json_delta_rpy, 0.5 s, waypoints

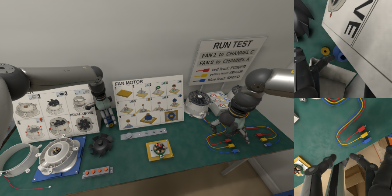R 457 -364 132, -1 -1 -100, -34 -94 1, 34, tips 0 -27 145, 23 102 129, 0 25 147, -23 102 129. L 636 253 55, 0 -1 -100, 87 50 0, 43, tips 0 31 145, 23 -101 131, 0 -30 147, -23 -101 131. Base. Camera 139 -1 655, 74 0 -68, 0 -100 0

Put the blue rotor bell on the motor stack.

{"right": {"position": {"x": -0.2, "y": -0.2, "z": 0.0}, "thumb": {"thumb_x": 0.0, "thumb_y": -0.6, "thumb_z": -0.1}, "index": {"index_x": 0.0, "index_y": -0.1, "index_z": 0.1}, "middle": {"middle_x": 0.0, "middle_y": 0.1, "middle_z": -0.1}, "ring": {"ring_x": 0.0, "ring_y": -0.4, "ring_z": 0.3}}, "left": {"position": {"x": -0.1, "y": -0.5, "z": -15.9}, "rotation": {"roll": 0.0, "pitch": -0.2, "yaw": 0.0}, "thumb": {"thumb_x": 0.0, "thumb_y": -1.0, "thumb_z": 0.0}, "index": {"index_x": 0.0, "index_y": -3.0, "index_z": -3.0}, "middle": {"middle_x": 0.0, "middle_y": 0.5, "middle_z": 0.2}, "ring": {"ring_x": 0.0, "ring_y": -3.0, "ring_z": -2.9}}, "base": {"forward": 0.1, "left": 0.1, "turn_left": 0.0}}
